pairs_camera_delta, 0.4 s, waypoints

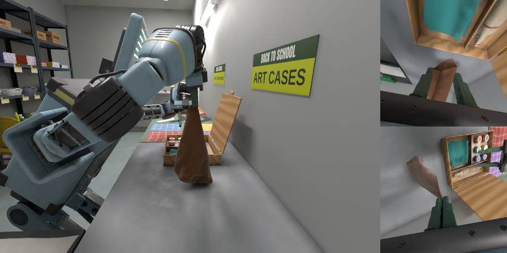R 17 -84 677, 10 75 65, -12 -64 76, 2. L -22 -11 957, 3 90 -44, 100 0 7, 40. Base. Camera 398, 2 -97 -23

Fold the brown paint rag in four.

R: position x=-3 y=+41 z=-30 rotation rx=+0.0 ry=-0.2 rz=+1.0 grip=-2 | L: position x=+0 y=+0 z=+0 | base forward=+0 left=+0 turn_left=+0.0
